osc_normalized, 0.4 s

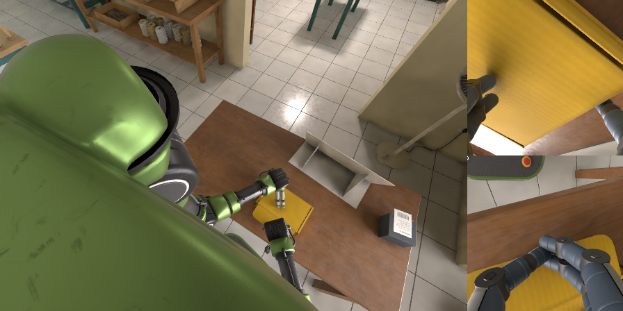R 291 20 843, 11 35 -93, -11 93 34, 0, tips 0 -2 143, 12 3 146, -12 4 146. L 458 86 865, -3 -35 -94, 82 53 -22, 107, tips 0 63 145, 12 -61 146, -12 -60 147. Base. Camera 80 46 1810, 35 34 -88, 70 -72 0

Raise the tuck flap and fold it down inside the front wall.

[-0.158, -0.010, 0.216, 0.000, 0.000, 0.000, 1.00, 0.000, -0.009, 0.003, 0.000, 0.009, -0.002, 0.000, 0.000, 0.000, 0.026, 0.003, 0.055, -0.020, 0.299, -0.001, -0.63, 0.000, -0.007, 0.001, 0.000, 0.000, 0.000, 0.000, 0.000, 0.000, 0.000, 0.000, 0.000]
